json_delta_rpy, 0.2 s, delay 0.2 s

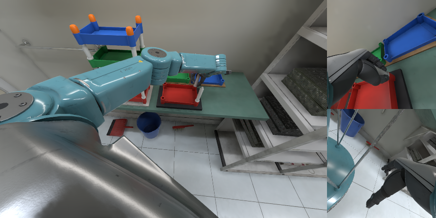R 129 -223 486, 4 -4 -100, 92 38 2, 96, tips 15 -12 123, 21 106 124, 4 106 125. L 680 215 895, 1 5 -100, -59 -81 -5, 12, tips 16 -30 124, 21 -56 125, 4 -58 124. Base. Head 38 53. Camera 131 46 1342, 47 37 -80, 62 -79 0

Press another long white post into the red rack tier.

{"left": {"position": {"x": -0.2, "y": 0.2, "z": 30.9}, "grip": 0.33, "thumb": {"thumb_x": 0.0, "thumb_y": 7.9, "thumb_z": 0.0}, "index": {"index_x": 0.0, "index_y": -10.8, "index_z": 0.0}, "middle": {"middle_x": 0.0, "middle_y": -8.3, "middle_z": 0.5}}}
